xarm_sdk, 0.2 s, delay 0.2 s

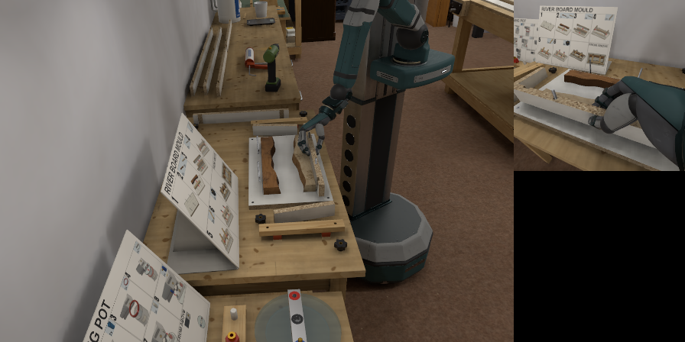R 182 -566 24, 53 -32 -79, -50 -86 2, 12, tips 14 33 124, 23 60 125, 6 60 125. Base. Camera 1144 -1294 732, -74 39 -54, 50 86 -7
arm.set_servo_cartesian([181.6, -566.0, 24.0, 178.7, -38.1, -29.5])
arm.set_gripper_position(107)
arm.move_thumb(14.3, 33.1, 123.9)
arm.move_index(23.1, 60.2, 125.0)
arm.move_middle(6.4, 60.1, 125.5)
base.move(0.0, 0.0, 0.0)

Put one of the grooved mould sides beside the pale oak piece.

arm.set_servo_cartesian([182.0, -564.7, 22.8, 178.7, -38.1, -29.4])
arm.set_gripper_position(130)
arm.move_thumb(14.5, 30.8, 123.9)
arm.move_index(23.1, 61.3, 125.1)
arm.move_middle(6.5, 61.1, 125.4)
